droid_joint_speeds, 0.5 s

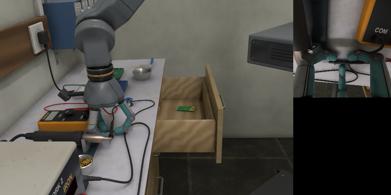R joints -68 72 62 -14 53 120, 297 589 188, 0 0 -100, 40 -91 0, 27, tips 0 -21 132, 19 11 132, -19 11 133. Torso joints 541. Camera -267 898 552, 73 -56 -39, -63 -77 -7

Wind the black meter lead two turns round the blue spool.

[0.00, 0.00, 0.00, 0.00, 0.00, 0.00, 0.88, 0.000, 0.012, 0.000, -0.011, -0.006, 0.000, 0.011, -0.008, 0.000, 0.000]
